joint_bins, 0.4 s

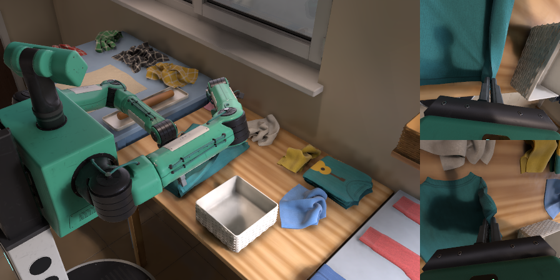R joints 93 5 -108 62 -90 91 -128, 702 -48 104, 2 -33 -94, 7 -94 33, 5. L joints 69 20 -87 117 66 -72 101, 418 -85 62, 3 -39 -92, 7 -92 39, 4. Torso joints 568. Base. Camera -235 -946 1114, 53 58 -62, 74 -68 0

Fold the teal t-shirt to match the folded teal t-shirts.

116 97 117 96 120 135 128 6 116 139 128 131 117 148 121 1 128 128 128 128
